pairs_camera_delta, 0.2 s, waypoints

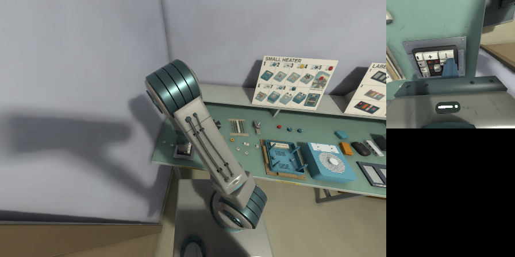R -48 134 799, 0 60 80, -14 79 -60, 0. Base. Camera 767, 0 -60 -80

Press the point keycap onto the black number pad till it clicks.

position x=+1 y=+2 z=+3 rotation rx=-0.1 ry=+0.1 rz=-0.1 grip=+1 | base forward=+0 left=+0 turn_left=+0.0
